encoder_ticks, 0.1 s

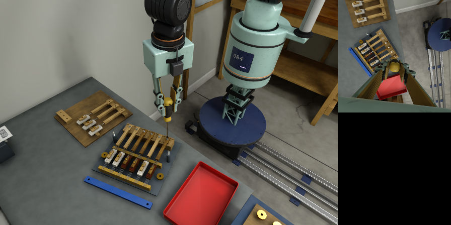R joints -4 38 105 0 37 115, 783 47 234, 0 0 -100, -93 36 0, 31. Torso joints 148. Base. Camera 1207 422 785, -53 -46 -72, -66 75 1
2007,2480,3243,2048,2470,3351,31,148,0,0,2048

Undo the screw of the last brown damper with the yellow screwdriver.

2007,2480,3243,2048,2469,3351,22,148,0,0,2048
